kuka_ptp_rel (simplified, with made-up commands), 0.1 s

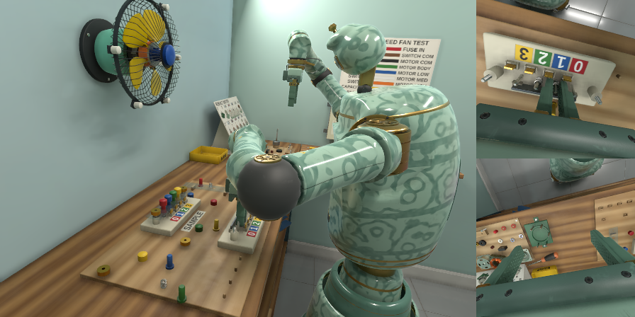R joints 148 60 -86 125 -101 141 -161, 333 -251 322, 0 0 -100, 0 100 0, 110. L joints 97 57 -89 134 118 -108 111, 397 215 50, 1 0 -100, 1 100 0, 10. Torso joints 212. Base. Camera 250 873 426, 23 -93 -30, -96 -26 6

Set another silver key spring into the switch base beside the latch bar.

L: PTP_REL {A1 0.00, A2 0.03, A3 0.01, A4 0.06, A5 -0.03, A6 0.02, A7 0.03}
L: GRIP(25.4)
